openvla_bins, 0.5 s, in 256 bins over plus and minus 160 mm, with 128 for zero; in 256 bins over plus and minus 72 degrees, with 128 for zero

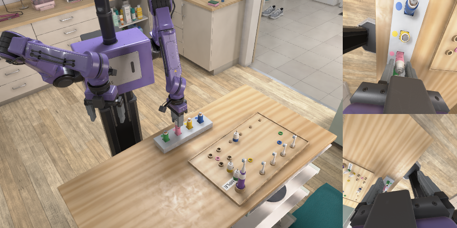R -221 11 981, 5 75 66, -99 -5 13, 94. L 29 36 1324, 5 76 65, 58 51 -64, 33. Base. Camera 1004, -5 -76 -65

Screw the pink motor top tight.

128 128 128 128 128 128 255 128 128 127 128 124 125 0 128 128 128
